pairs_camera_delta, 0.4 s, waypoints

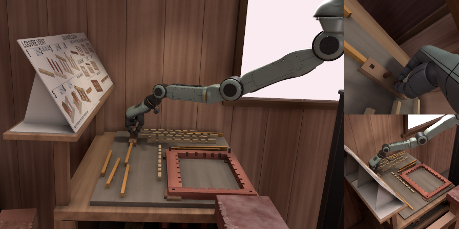R -192 85 1706, -8 87 49, -99 -10 1, 0, tips 20 45 148, 22 68 150, 8 52 86, -13 48 76. Base. Camera 592, 5 -97 -26

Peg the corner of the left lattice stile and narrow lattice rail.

position x=+0 y=-14 z=-4 grip=+1 thumb thumb_x=+1 thumb_y=+10 thumb_z=-3 index index_x=+1 index_y=-9 index_z=-3 middle middle_x=+0 middle_y=+0 middle_z=-5 ring ring_x=+0 ring_y=+1 ring_z=-4 | base forward=+0 left=+0 turn_left=+0.0
